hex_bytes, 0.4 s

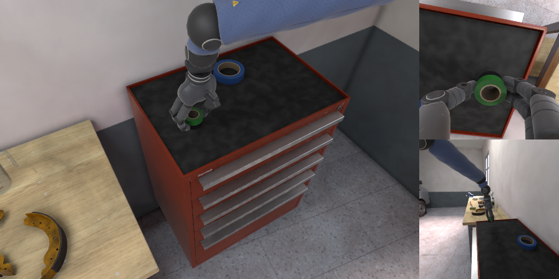R -42 677 646, -10 98 14, -81 0 -59, 49, tips 0 -35 176, 15 37 178, -15 36 178. Camera 757, 1 77 64, 100 -1 0

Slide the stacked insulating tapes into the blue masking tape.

57C41D8497FC7DB7FDC68800800800800800800800800800
